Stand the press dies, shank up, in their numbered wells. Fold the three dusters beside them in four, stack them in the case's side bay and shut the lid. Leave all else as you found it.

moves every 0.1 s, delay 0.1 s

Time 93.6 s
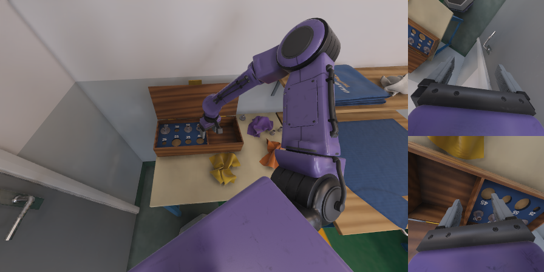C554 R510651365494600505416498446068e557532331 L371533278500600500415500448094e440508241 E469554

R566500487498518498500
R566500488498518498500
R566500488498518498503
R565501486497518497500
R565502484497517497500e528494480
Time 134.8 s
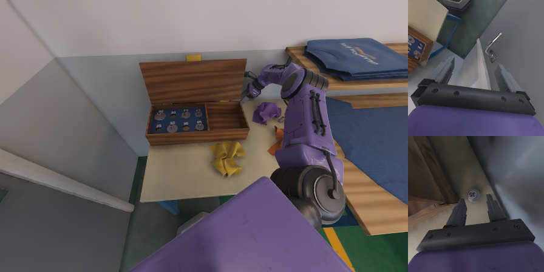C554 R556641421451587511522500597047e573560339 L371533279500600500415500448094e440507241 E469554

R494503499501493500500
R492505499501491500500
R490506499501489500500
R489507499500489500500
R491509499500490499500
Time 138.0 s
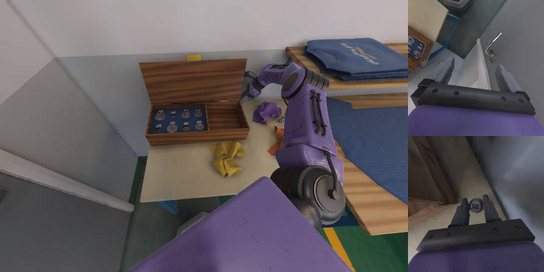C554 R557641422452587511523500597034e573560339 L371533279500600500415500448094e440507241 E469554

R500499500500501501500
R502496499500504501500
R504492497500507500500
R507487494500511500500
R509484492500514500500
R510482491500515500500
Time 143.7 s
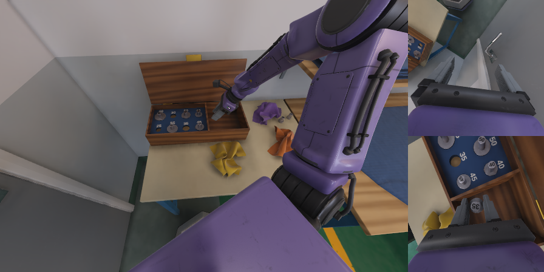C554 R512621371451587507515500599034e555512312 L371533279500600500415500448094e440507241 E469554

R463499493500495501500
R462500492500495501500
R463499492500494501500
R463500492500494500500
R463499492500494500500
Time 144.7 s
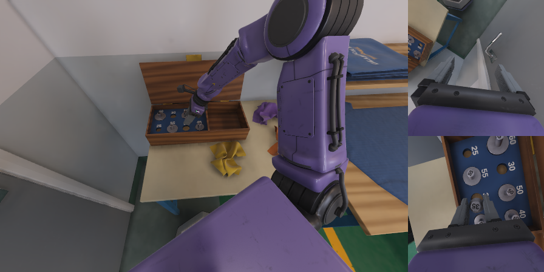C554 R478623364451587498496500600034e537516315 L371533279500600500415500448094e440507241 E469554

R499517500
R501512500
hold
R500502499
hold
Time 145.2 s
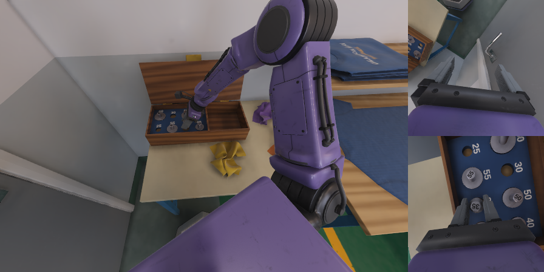C554 R476630364450587498495500600034e536520319 L371533279500600500415500448094e440507241 E469554

hold
hold
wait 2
R500501500
R500504500
R500507500
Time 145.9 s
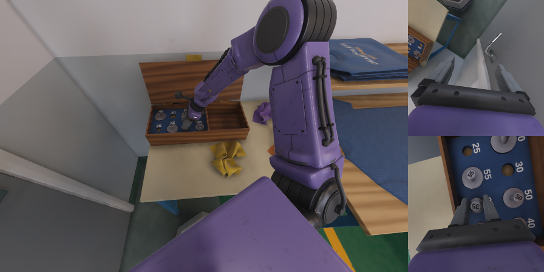C554 R476630364450587498495500600034e536520320 L371533279500600500415500448094e440507241 E469554

R500508500
R500507500
R500506500
R500504500
R500502500
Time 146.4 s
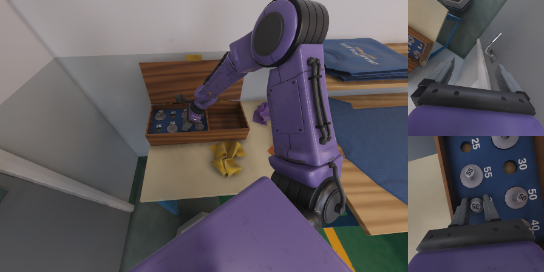C554 R476634364450587498495500600034e536522321 L371533279500600500415500448094e440507241 E469554

R500501500
hold
hold
hold
R500499500500500500510
R500499500500500500507
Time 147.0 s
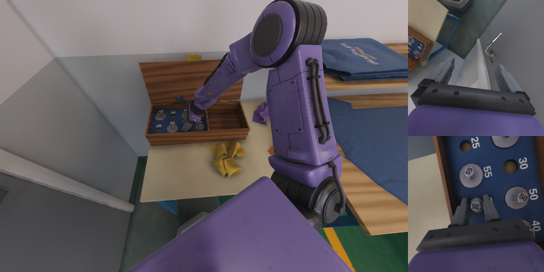C554 R476634364450587498495500600034e536522322 L371533279500600500415500448094e440507241 E469554

hold
hold
R500498499
R500493499
R500485500
R500475500
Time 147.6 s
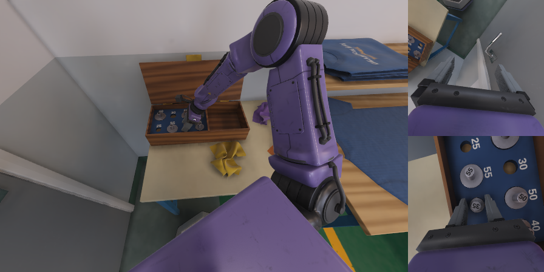C554 R476633364450587498495500600041e536522321 L371533279500600500415500448094e440507241 E469554

R500476500
R500484500
hold
hold
R500500500
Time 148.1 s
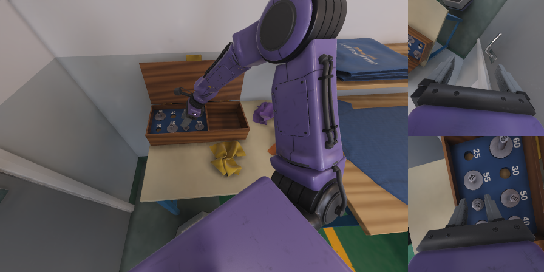C554 R476625364450587498495500600041e536518317 L371533279500600500415500448094e440508241 E469554

hold
R502498500
R507494501
R516489503
R526484506500500499500
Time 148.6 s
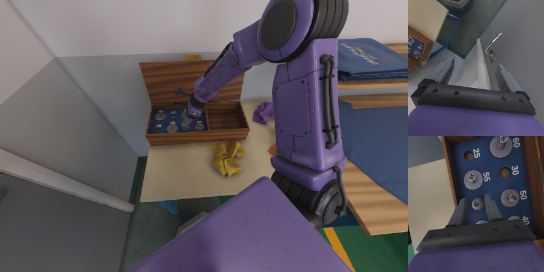C554 R477625364450587498495500600041e537517317 L371533279500600500415500448094e440507241 E469554

R539485508501498496500
R551490510502496491500
R559497511502495488500
R563501512502495486500
R564503512503495485500
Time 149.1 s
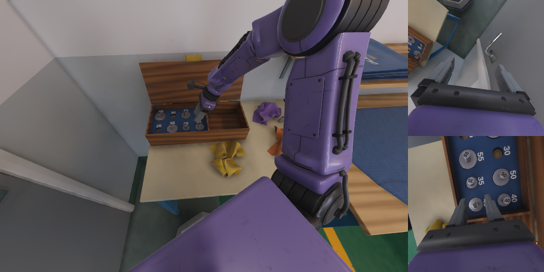C554 R495620368458591498492498600041e542513313 L371533279500600500415500448094e440507241 E469554

R565503512503494485500
R565502512503494485500
R565502512503494485500
R565502513503494485500
R565502512503494485500
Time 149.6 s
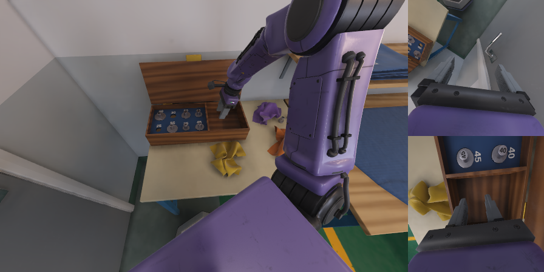C554 R524620373479598499483497598041e543511311 L371533279500600500415500448094e440507241 E469554

R565501513503495485500
R565501513503495485500
R565501513503495485500
R565501512502494485500
R564503512503494485500
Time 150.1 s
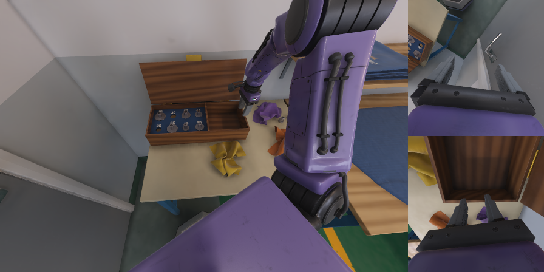C554 R550621378498600502475497597041e544513313 L371533279500600500415500448094e440507241 E469554

R563506512503494486500
R559509511503496487500
R554512509503498489500
R548515507503499490500
R545517506503499491500
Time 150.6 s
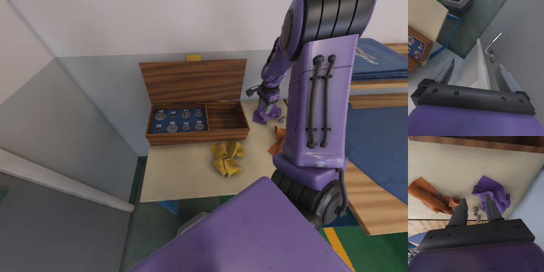C554 R580624384520598507467500594041e546517319 L371533279500600500415500448094e440507241 E469554

R543519505503500491500
R543520505504500491500
R541520504504500492500
R538518504503500493500
R531514504502500494500
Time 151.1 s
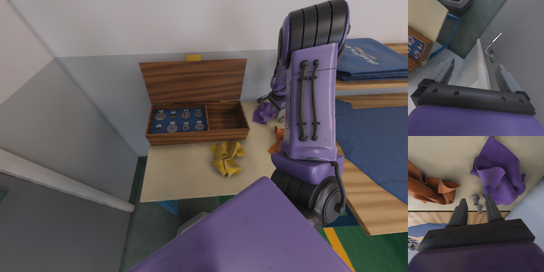C554 R600632386532594511467500594041e549525326 L371533279500600500415500448094e440507241 E469554

R522510502502500495500
R513505502
R506502500
hold
hold
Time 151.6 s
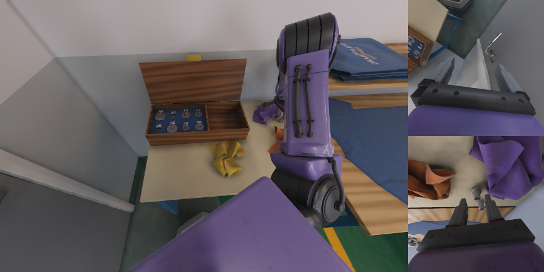C554 R609637387538591514467500594041e551530330 L371533279500600500415500448094e440507241 E469554

hold
R501503501
R503506501
R507512502
R510516503500499500500
R512519504
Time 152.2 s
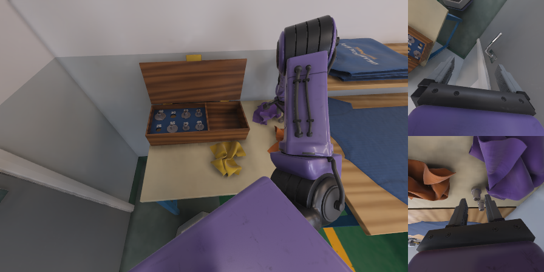C554 R610638387538591514467500594041e552531331 L371533279500600500415500448094e440507241 E469554

R512519505
R510519504500500499500
R507517503
R504513502
R503509502
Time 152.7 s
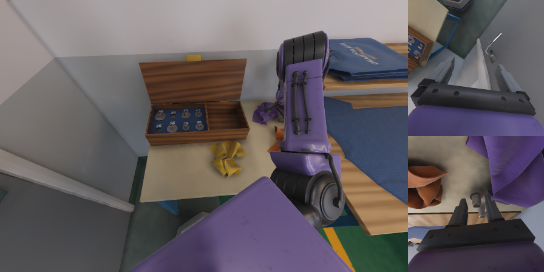C554 R615647389539591514466500594041e556538335 L371533279500600500415500448094e440507241 E469554

hold
hold
R500500500
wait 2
R500499500500500501500
R500498500500500501460
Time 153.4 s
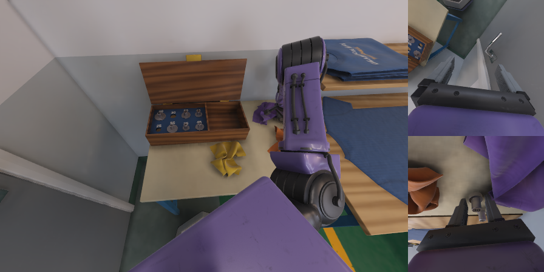C554 R616650390539591514466500594041e557540336 L371533279500600500415500448094e440507241 E469554

hold
R500499499
hold
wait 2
R497496499
R495492498
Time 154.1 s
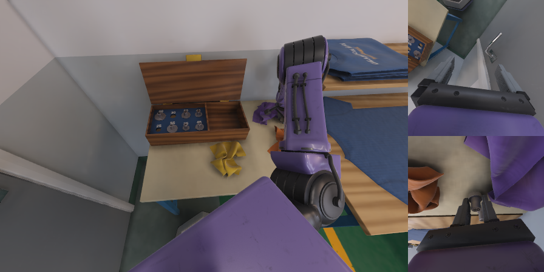C554 R616649389538591514466500594029e558540335 L371533279500600500415500448094e440507241 E469554

R491487497
R489483495
R489482495
R490482495
R492486496
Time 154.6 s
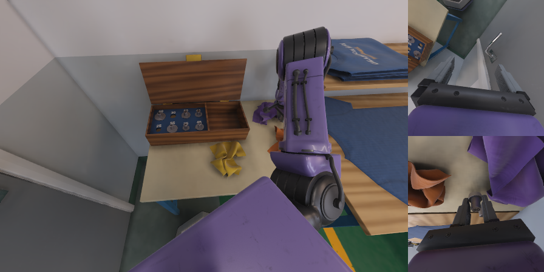C554 R613644388538591514466500594029e554535333 L371533279500600500415500448094e440507241 E469554

R494490498
R496495498
hold
hold
hold
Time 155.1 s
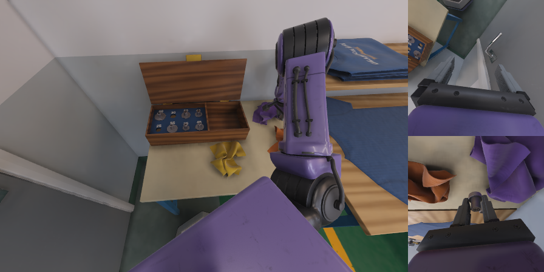C554 R610640387538591514466500594029e552532331 L371533279500600500415500448094e440507241 E469554

R497496499e501496497
R494492498500499500500
R489486496500498500500
R486483495500498500500
R484481495500498500500
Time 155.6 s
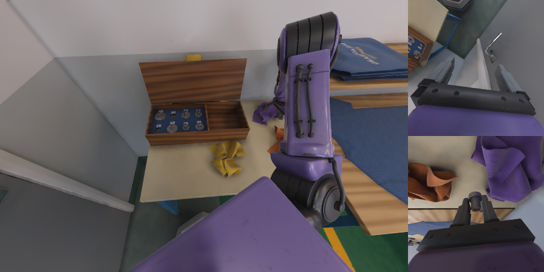C554 R608638386538591514465500594029e551529329 L371532279500600500415500448094e440507241 E469554

R484482495500498500500
R488486496500498500500
R492490498
R496495498499499500500
hold
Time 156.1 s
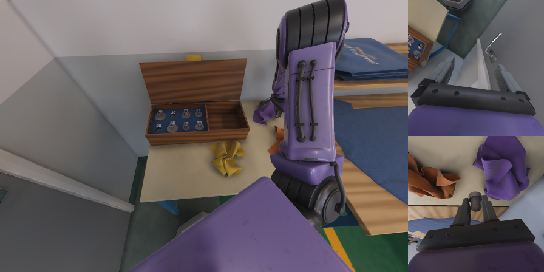C554 R602630384538591516462500593029e547523325 L371533279500600500415500448094e440507241 E469554

hold
hold
R495496500501498500500
R490492499501496500500
R483487498500493500500
R479484496500492500500
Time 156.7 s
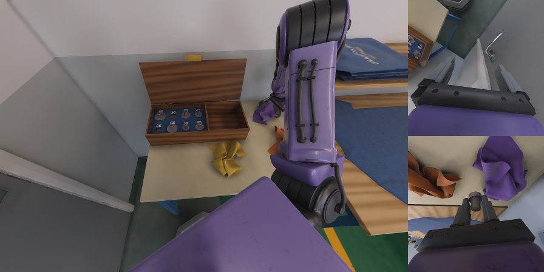C554 R601630384537591516460500592029e546522323 L371532279500600500415500448094e440507241 E469554

R476482496500491500500
R477483496500491500500
R482486498500493500500
R488490498500495500500
R494495499
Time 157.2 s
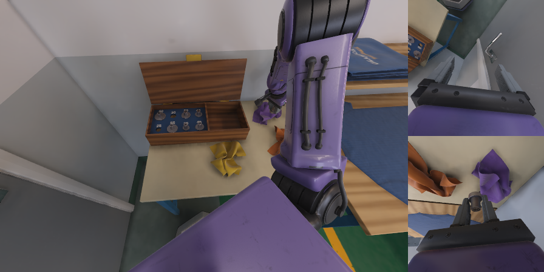C554 R591622383535591522448500585029e542516316 L371533279500600500415500448094e440507241 E469554

hold
R499500500
hold
hold
R497499500500499500500
R494499500
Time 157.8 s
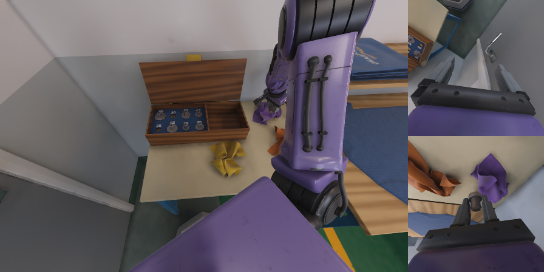C554 R589621383534591522446500584029e542515315 L371533279500600500415500448094e440507241 E469554

R489499500500497500500
R483499500500495500500
R476499500500493500500
R471499501500492500500
R466500500500491500500
